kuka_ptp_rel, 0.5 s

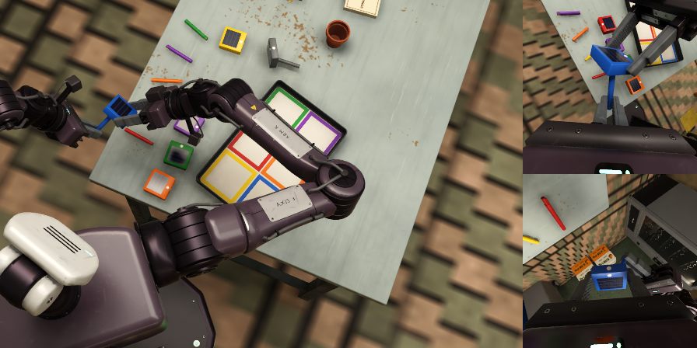R joints 1 78 -18 116 -37 24 89, 445 -192 185, 29 81 -51, -60 57 56, 59. L joints 96 17 -108 96 -44 14 -79, 435 -110 169, -9 -50 -86, -94 -24 24, 9. Torso joints 771. Camera -97 -175 1561, 22 -18 -96, -34 -94 10

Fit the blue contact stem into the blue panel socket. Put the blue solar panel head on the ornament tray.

R: PTP_REL {A1 0.25, A2 -0.20, A3 -0.10, A4 -0.09, A5 -0.26, A6 -0.08, A7 -0.06}
R: GRIP(47.1)
L: PTP_REL {A1 2.93, A2 -2.51, A3 -0.61, A4 7.54, A5 -3.06, A6 -17.12, A7 8.49}
L: GRIP(0.0)
